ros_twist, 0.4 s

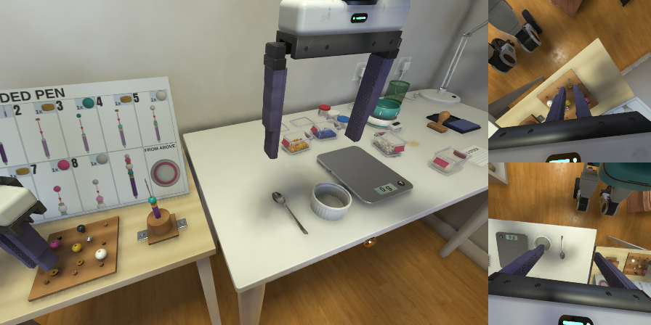R 385 -215 1022, 0 0 -100, 0 100 0, 128. L 462 246 818, 0 0 -100, 46 89 0, 20. Base. Camera 152 -27 1196, 75 -25 -61, -32 -95 0

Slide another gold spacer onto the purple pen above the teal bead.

right_twist: {linear: {x: 0.000, y: 0.000, z: 0.000}, angular: {x: 0.00, y: 0.00, z: 0.00}}
right_gripper: {position: 0.128}
left_twist: {linear: {x: 0.001, y: 0.002, z: -0.008}, angular: {x: 0.00, y: 0.00, z: 0.00}}
left_gripper: {position: 0.020}
cmd_vel: {linear: {x: 0.000, y: 0.000}, angular: {z: 0.000}}
